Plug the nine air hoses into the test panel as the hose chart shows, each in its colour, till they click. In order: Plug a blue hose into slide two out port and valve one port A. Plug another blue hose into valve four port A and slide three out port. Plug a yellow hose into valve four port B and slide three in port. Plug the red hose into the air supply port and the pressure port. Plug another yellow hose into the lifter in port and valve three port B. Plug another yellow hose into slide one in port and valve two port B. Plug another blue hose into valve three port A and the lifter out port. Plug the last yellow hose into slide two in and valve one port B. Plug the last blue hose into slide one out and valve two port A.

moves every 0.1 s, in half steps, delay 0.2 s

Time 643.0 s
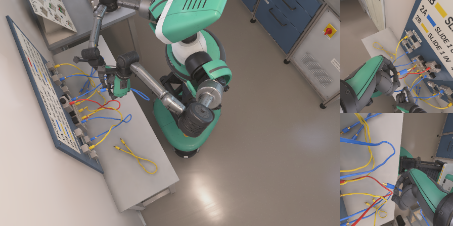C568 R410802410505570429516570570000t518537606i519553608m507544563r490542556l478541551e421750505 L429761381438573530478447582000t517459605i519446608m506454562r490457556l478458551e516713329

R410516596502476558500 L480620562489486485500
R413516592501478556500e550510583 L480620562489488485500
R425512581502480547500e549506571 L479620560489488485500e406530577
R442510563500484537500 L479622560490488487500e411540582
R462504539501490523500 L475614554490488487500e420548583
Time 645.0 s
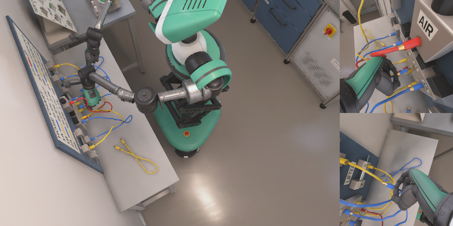C568 R386807435485568428464564568000t518537605i519553608m507544563r490542556l478541551e436753530 L385815385451587508453466582000t517458605i519446608m506454562r490457556l478458551e471757365

L499492498497506499500
L501486497494512500500
L501482497490516502500e503498486
L502482499488516503500e502504488
L502484499490514502500e502504490
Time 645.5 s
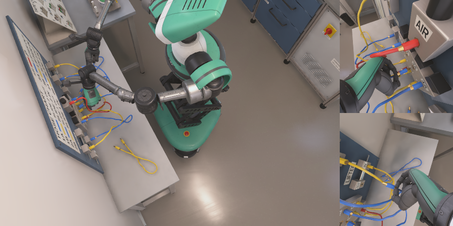C568 R386807435485568428464564568000t518537605i519553608m507544563r490542556l478541551e436753530 L385813385451587508459469586000t517458605i519446608m506454562r490457556l478458551e471756363

L501486497494510500500
hold
L500496500497502499500
hold
hold
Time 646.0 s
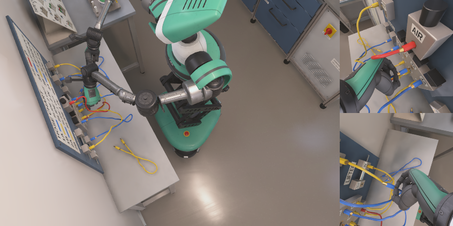C568 R386807435485568428464564568000t518537605i519553608m507544563r490542556l478541551e436753530 L386810385450586507465473590000t517458605i519446608m506454562r490457556l478458551e472756361

hold
L497500499
L493500499
L490500496
L490498496
L491500495
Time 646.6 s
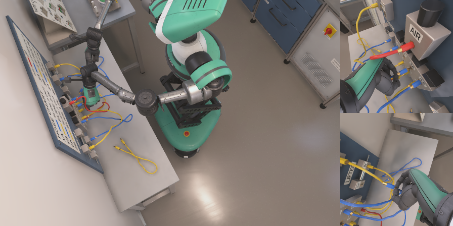C568 R386807435485568428464564568000t518537605i519553608m507544563r490542556l478541551e436753530 L384810384450587507465473590000t517458605i519446608m506454562r490457556l478458551e472756362

L491502495
L491502495
L490502496
L491502493
L491502493
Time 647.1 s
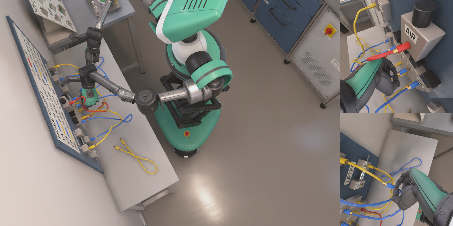C568 R386807436485568428464564568000t518537605i519553608m507544563r490542556l478541551e436753530 L383811384450586507465473590000t517458605i519446608m506454562r490457556l478458551e471757364

hold
hold
hold
L494500492
L492500490
L488500487
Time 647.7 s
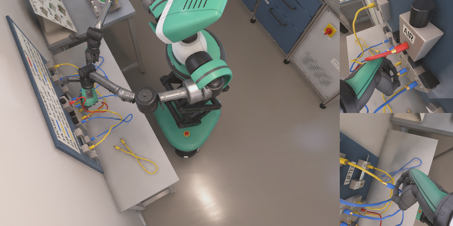C568 R386807436485568428464564568000t518537605i519553608m507544563r490542556l478541551e436753530 L382811384450586507465473590000t517458605i519446608m506454562r490457556l478458551e471757364

L485500485
L482502483
L482502482
L479502481
hold
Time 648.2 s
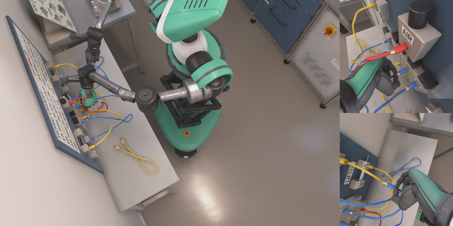C568 R386806436485568428463564568000t518537605i519553608m507544563r490542556l478541551e436753530 L382811383450586507466473590000t517458605i519446608m506454562r490457556l478458551e471757365

L481500480
hold
hold
L482502477
L484504476
hold
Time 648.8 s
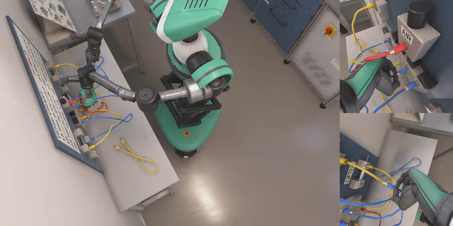C568 R387806436485567428463564568000t518537605i519553608m507544563r490542556l478541551e436753530 L382811383450586507466473590000t517458605i519446608m506454562r490457556l478458551e471757365

L481506475
L483504481
L483502479
hold
L482502477
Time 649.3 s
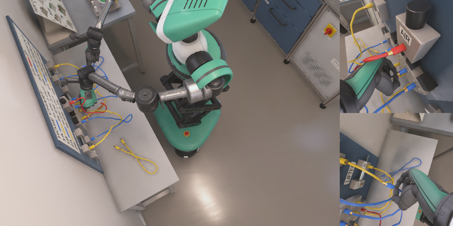C568 R386806436485567428463564568000t518537605i519553608m507544563r490542556l478541551e436753530 L381811382450586507466473590000t517458605i519446608m506454562r490457556l478458551e471757365

hold
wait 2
L492500486
L500500494
L506500500
L510500504
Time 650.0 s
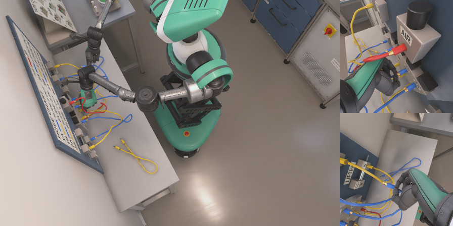C568 R386807436485568428464564568000t518537606i519553608m507544563r490542556l478541551e436753530 L381811382450586507466473590000t517458605i519446608m506454562r490457556l478458551e471757365

L510500504
L509498505t504481487i505519485
L509498505i505520485
Lt504480486i505521484
hold
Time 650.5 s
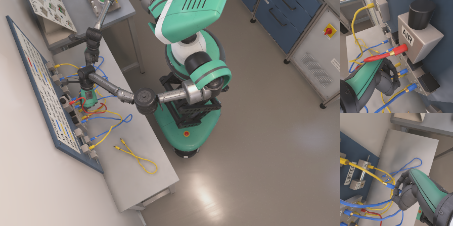C568 R385807435485568428464564568000t518537606i519553608m507544563r490542556l478541551e436753530 L382811382450586507465473590000t517459605i519447608m506454562r490457556l478458551e471757364

hold
hold
hold
hold
hold
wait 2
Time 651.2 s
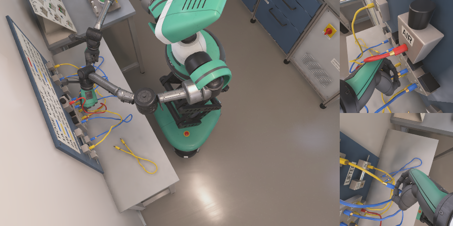C568 R385807435485568428464564568000t518537606i519553608m507544563r490542556l478541551e436753530 L382811382450587507465473590000t517459605i519447608m506454562r490457556l478458551e471757364

hold
hold
hold
hold
hold
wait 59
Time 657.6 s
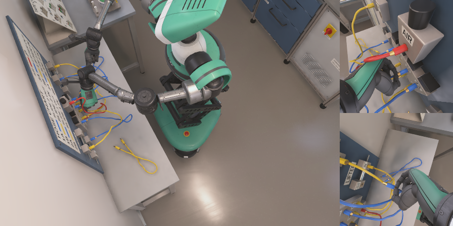C568 R385807435485568428464564568000t518537606i519553608m507544563r490542556l478541551e436753530 L382811382450587507465473590000t517459605i519447608m506454562r490457556l478458551e471757364

hold
hold
hold
hold
hold
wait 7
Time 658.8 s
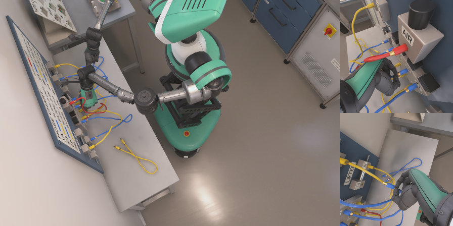C568 R385807435485568428464564568000t518537606i519553608m507544563r490542556l478541551e436753530 L382811382450587507465473590000t517459605i519447608m506454562r490457556l478458551e471757364

hold
hold
hold
hold
hold
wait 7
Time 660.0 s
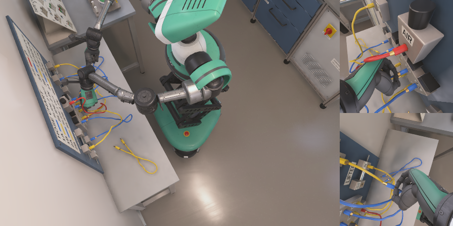C568 R385807435485568428464564568000t518537606i519553608m507544563r490542556l478541551e436753530 L382811382450587507465473590000t517459605i519447608m506454562r490457556l478458551e471757364

hold
hold
hold
hold
hold
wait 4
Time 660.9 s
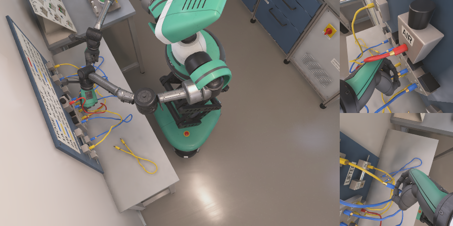C568 R385807435485568428464564568000t518537606i519553608m507544563r490542556l478541551e436753530 L382811382450587507465473590000t517459605i519447608m506454562r490457556l478458551e471757364

hold
hold
hold
hold
hold
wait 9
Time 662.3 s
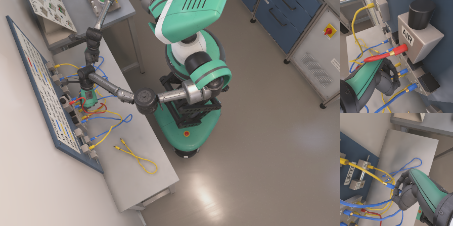C568 R385807435485568428464564568000t518537606i519553608m507544563r490542556l478541551e436753530 L382811382450587507465473590000t517459605i519447608m506454562r490457556l478458551e471757364

hold
hold
hold
hold
hold
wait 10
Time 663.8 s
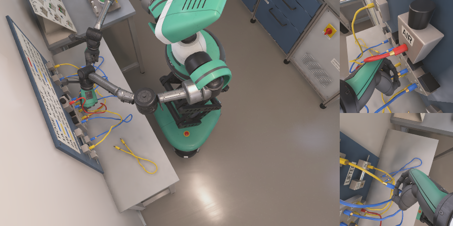C568 R385807435485568428464564568000t518537606i519553608m507544563r490542556l478541551e436753530 L382811382450587507465473590000t517459605i519447608m506454562r490457556l478458551e471757364

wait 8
L506498504i505520484m500501501
L503498503t502487491i503514489m500500502r500501502l501500501
L505498502t501501498i501500496m500501507r500501504l501501503
L509498505t500511502i499490499m500503508r500502508l501502507
L510500504t500512502i498489500m500501508r500501505l500502504
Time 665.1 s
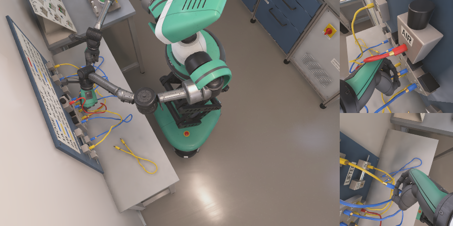C568 R385807435485568428464564568000t518537606i519553608m507544563r490542556l478541551e436753530 L382811382450587507465473590000t518459605i519446608m506455565r490458558l478459552e471757364

L514496507t498512502i498489501m500500506
L524484505498500501500t499505500i498493501r500500502l500500502
L535474512t500501500i499496500
L549474530t500498499r500500502
L564478549t500502500i499497500r500500502l501500501
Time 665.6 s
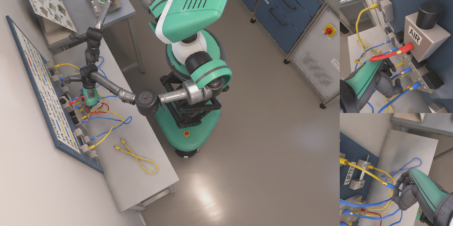C568 R386807436485568428464564568000t518537606i519553608m507544563r490542556l478541551e436753530 L386809384450586506465473590013t517472607i517432608m506456574r490459564l478461558e473755360

L582486562i499497500l501500501
L597490562502500499500r500501501e511482474
L612490551518496506500i500501500e524486447
L615484537533492512500i501503500e539476426
L579486519528494510500e534478441
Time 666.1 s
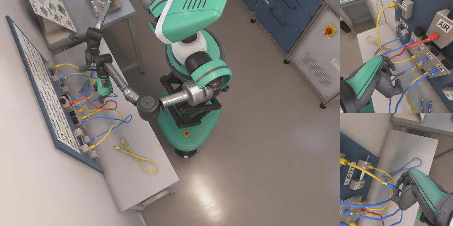C568 R386807436485568428464564568000t518537605i519553608m507544563r490542556l478541551e436753530 L407805398448585509466469589016t517474607i517429608m506456574r490460566l479461559e476752352

L535494507i500502500
hold
hold
hold
hold
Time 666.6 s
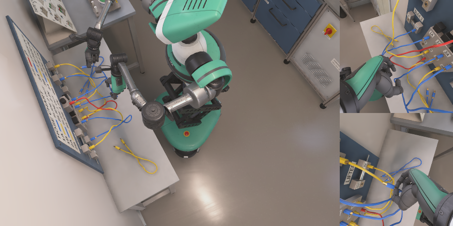C568 R386807436485568428464564568000t518537606i519553608m507544563r490542556l478541551e436753530 L417803400444581518465457583015t517474607i517432608m506456574r490460566l479461559e480749345

L504498498
hold
hold
hold
L504500500503498501500
L509498501506498504500
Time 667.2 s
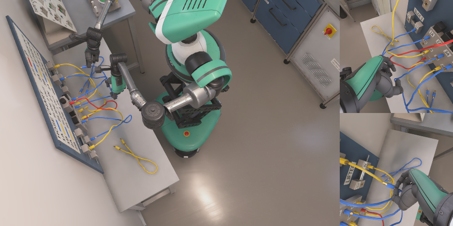C568 R386807436485568428464564568000t518537605i519553608m507544563r490542556l478541551e436753530 L417803400444581518465457583015t517474607i517432608m506456574r490460566l479461559e480749345

L513498501509498505500
L513496501508498503500
L514496503508498503500
L512496502508498503500
L512496502508498503500
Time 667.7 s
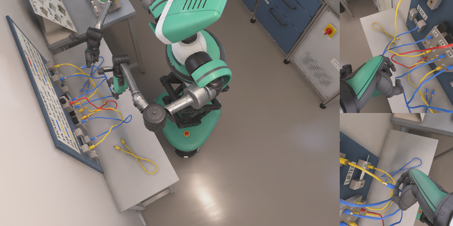C568 R386807435485568428464564568000t518537605i519553608m507544563r490542556l478541551e436753530 L419802401441578522465451580015t517474607i517432608m506456574r490460566l479461559e482750342

L512496502
L513496501505500502500
L513496501508500503500
L512498502508498503500
L512498502507498501500
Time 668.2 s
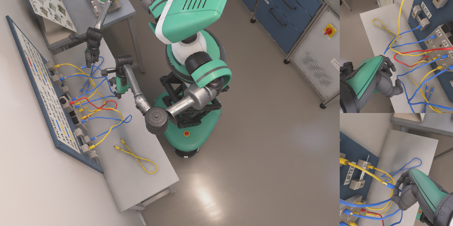C568 R386807436485568428464564568000t518537605i519553608m507544563r490542556l478541551e436753530 L422801401439575526466446576015t517474607i517432608m506456574r490460566l479461559e484751338

L512496504505498502500
L514496503506498504500
L512496502506500504500
L513496501508500503500
L512496502507498501500
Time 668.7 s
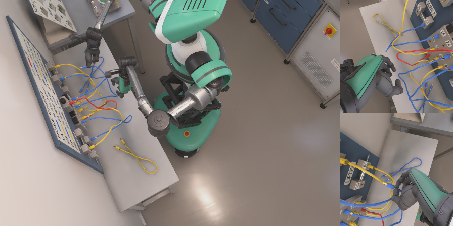C568 R386807436485568428464564568000t518537606i519553608m507544563r490542556l478541551e436753530 L425801402436572529466440573015t517474607i517432608m506456574r490460566l479461559e486752336

L512496502507498501500
L512496502506498504500
L513496501506500504500
L513498501505500502500
L509498501504500500500
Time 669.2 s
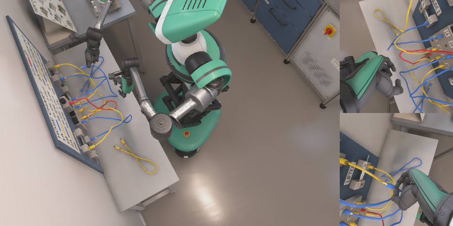C568 R386807436485568428464564568000t518537605i519553608m507544563r490542556l478541551e436753530 L428800403434568532467435569015t517474607i517432608m506456574r490460566l479461559e489752333

hold
hold
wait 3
L498500501
hold
hold
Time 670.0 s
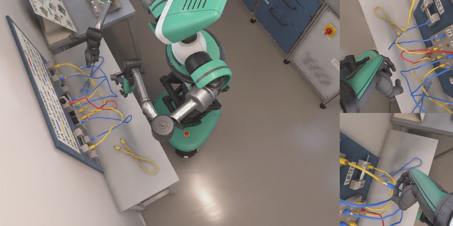C568 R386807435485568428464564568000t518537605i519553608m507544563r490542556l478541551e436753530 L429799403434567534467434567015t517474607i517432608m506456574r490460566l479461559e489753332

hold
R490518476493502494500 L532490504515496509500
R478538451487502488500 L557484507528492515500
R472556427481504484500 L549486504524494512500
R469560420478504483500
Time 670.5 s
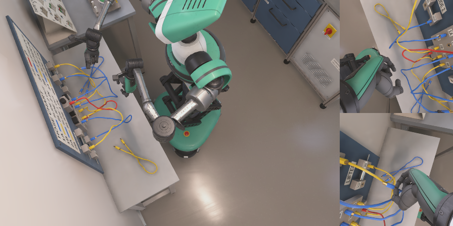C568 R384810431487565425467568565000t518537606i519553608m507544563r490542556l478541551e433754526 L434798404430561537469427560015t517474607i517432608m506456574r490460566l479461559e494754328

R467560420477504481500 L500498500503500501500
R463554431481504484500
R463536446487504490500
R463520463494502496500
R476504479
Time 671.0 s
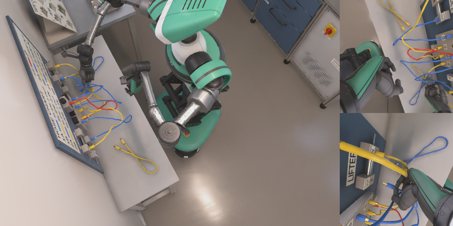C568 R375824413492554416479581554000t518537606i519553608m507544563r490542556l478541551e424759512 L436797404428557540470423556015t517474607i517432608m506456574r490460566l479461559e496755326

R491500493
hold
hold
hold
L502500499
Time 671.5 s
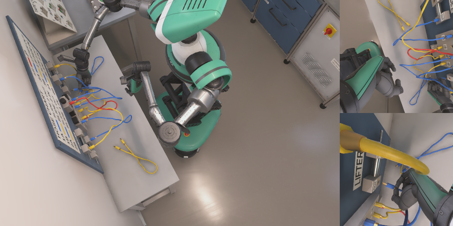C568 R372824411492553416479582554000t518537606i519553608m507544563r490542556l478541551e423760509 L436797404428557540470423556015t517474607i517432608m506456574r490460566l479461559e496755326

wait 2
R500500500
hold
R496498500504498500500
R491494499510498502500
R491492499510498504500
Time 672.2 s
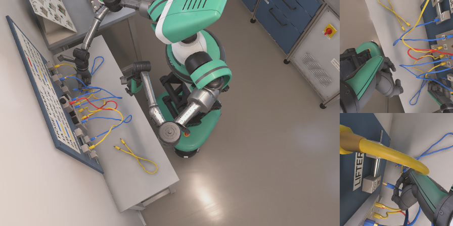C568 R372824411492554416479581554000t518537606i519553608m507544563r490542556l478541551e422760508 L436797404428557540470423556015t517474607i517432608m506456574r490460566l479461559e496755326

R491494499508498503500
R490496498
R489498494
R491500493
R491500495
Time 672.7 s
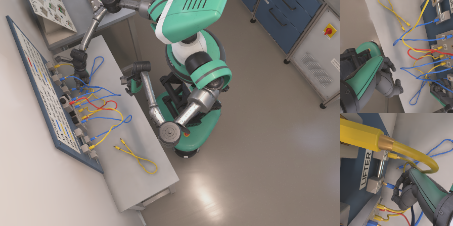C568 R369823410492558419477578558000t518537606i519553608m507544563r490542556l478541551e421759505 L436797404428557540470423556015t517474607i517432608m506456574r490460566l479461559e496755326

R489496500
R487490505
R486488508
R485488506
R486492503
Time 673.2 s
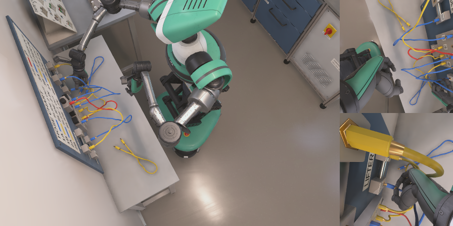C568 R368822411493558419477578558000t518537606i519553608m507544563r490542556l478541551e421759505 L437797404428557540470423556015t517474607i517432608m506456574r490460566l479461559e496755326

R487494501
R484496498
R478496494
R472496490e494492481
R469494487
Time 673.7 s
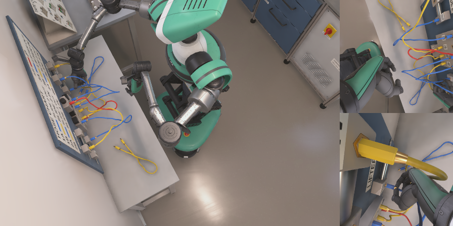C568 R366822411493559419477578558000t517537606i519553608m507544563r490542556l478541551e421759504 L437797404428557540470423557015t517474607i517432608m506456574r490460566l479461559e496755326

R469492489
R476494490
hold
hold
hold
R485496495
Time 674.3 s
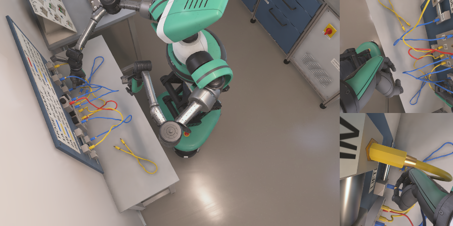C568 R365821410493559419477578559000t517538606i519553608m507544563r490542556l478541551e420758503 L437797404428557540470423557015t517474607i517432608m506456574r490460566l479461559e496755326

R496496500
R503498501
R508498503
R508498503
hold
L503498501
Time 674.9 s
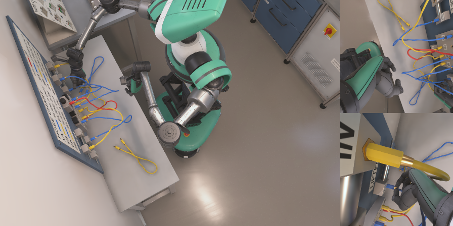C568 R366821410492558419477578558000t517537606i519553608m507544563r490542556l478541551e421758505 L436797404428557540470423556015t517474607i517432608m506456574r490460566l479461559e496755326

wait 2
R503498501t503520487i504481486m500500501
R501498497t502509495i502492493m500499505r500498502l501499503
R504498498t500497500i499506499m500500506r500498507l501498507
R504498500t500492501i498511500m500500506r500498508l500499505
R508498503t500490501i499511500m500500504r500500506l500499503
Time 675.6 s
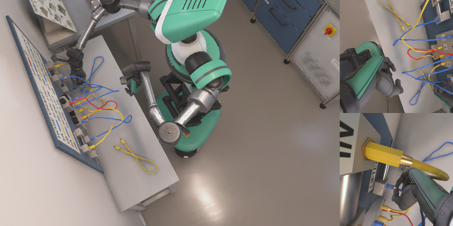C568 R366821410492558419477578558000t518537606i519554608m507544566r490541558l479541553e421758504 L436797404428557540470423556015t517474607i517432608m506456574r490460566l479461559e496755326

R508496508t500493501l500500502
R507484523t500498500i500502500m499500504r500500502
R512472540l500500502
R541470552
R575476556t499498500i499502500m500500501
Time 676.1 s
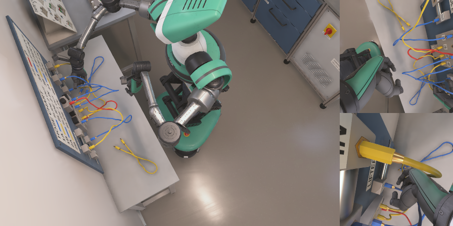C568 R368819414492558419477578558011t518529607i518565608m506544573r490540566l479539559e423757509 L436797404428557540470423556015t517474607i517432608m506456574r490460566l479461559e496755326

R602482559i499503500
R616482556500500496500t500498500
R625480531497508477500
R622474502495514461500
R580482489495512467500i500499500
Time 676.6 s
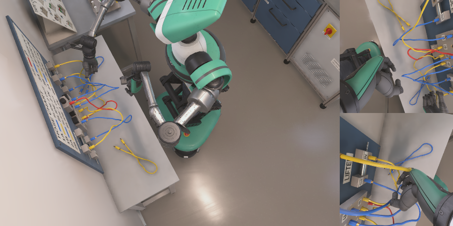C568 R392813427493558419482579558014t517527606i517568608m506544574r490540566l478539559e434756527 L437797404428557540470423556015t517474607i517432608m506456574r490460566l479461559e496755326

R533492491
hold
hold
hold
R502498499501500497500
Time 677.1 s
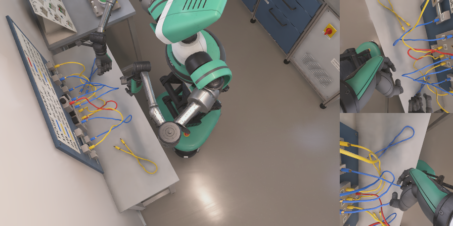C568 R403811425497557418496582557014t517526606i517568608m506544574r490540566l478539559e434755528 L436797404428557540470423556015t517474607i517432608m506456574r490460566l479461559e496755326

R507498495500502494500
R508498494499502492500
R510498494499502492500
R511496495500502494500
R512496493500504494500
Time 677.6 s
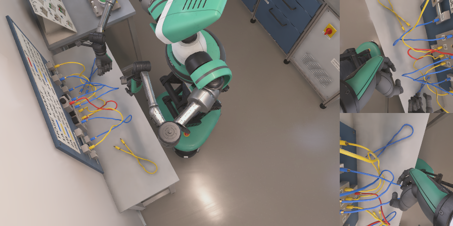C568 R404810425498557418500582557014t517526606i517568608m506544574r490540566l478539559e434755528 L436797404428557540470423556015t517474607i517432608m506456574r490460566l479461559e496755326

R510496494500504494500
R510496494499502492500e497492497
R510496494499502492500
R510496494500502494500
R510496494500502494500
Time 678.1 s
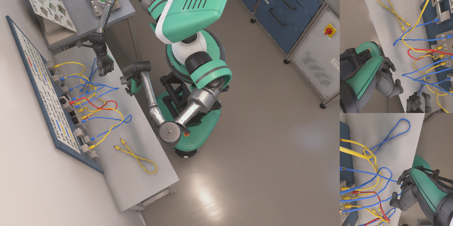C568 R407809423500556417507582556014t517526606i517568608m506544574r490540566l478539559e433754527 L436797404428557540470423556015t517474607i517432608m506456574r490460566l479461559e496756326

R510496494498502494500
R510496494499504492500
R510496494499504492500
R510496494500502494500
R510496494500502494500
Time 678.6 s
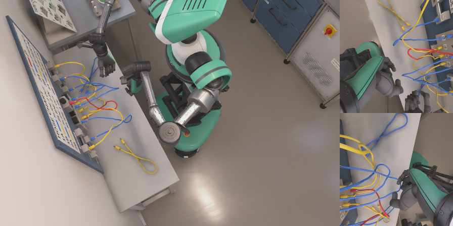C568 R409809421501556417513582555014t517526606i517568608m506544574r490540566l478539559e432754526 L436797404428557540470423556015t517474607i517432608m506456574r490460566l479461559e496756326

R510496494500502494500
R508496494498502494500
R510496494497502493500
R510496494499504492500
R510496494500504494500
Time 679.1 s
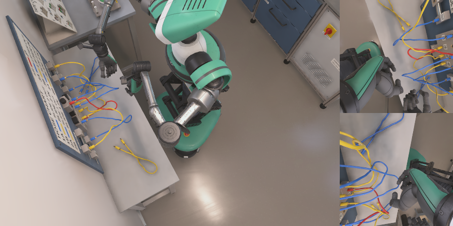C568 R412808420502555416519582554014t517526606i517568608m506544574r490540566l478539559e432754525 L436797404428557540470423556015t517474607i517432608m506456574r490460566l479461559e496756326

R510496494500502494500
R510496494499502492500
R510496494499502492500
R510496494500502494500
R510496494500502494500
